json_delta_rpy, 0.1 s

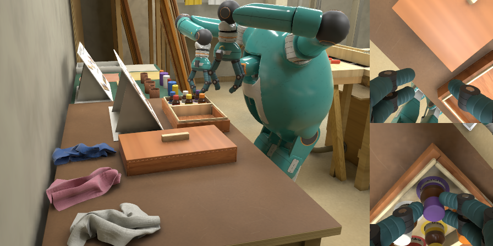R 349 -77 89, 14 14 -98, -70 71 0, 17, tips 0 -17 146, 12 16 146, -12 18 147. L 385 339 211, 1 -1 -100, 72 -70 1, 37, tips 0 28 146, 12 -26 147, -12 -26 147. Base. Camera 815 1406 502, -25 -91 -34, -97 26 0

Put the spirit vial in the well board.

{"right": {"grip": 0.18, "thumb": {"thumb_x": 0.0, "thumb_y": -1.9, "thumb_z": 0.1}, "index": {"index_x": 0.0, "index_y": 1.8, "index_z": 0.1}, "middle": {"middle_x": 0.0, "middle_y": 0.9, "middle_z": 0.1}}}
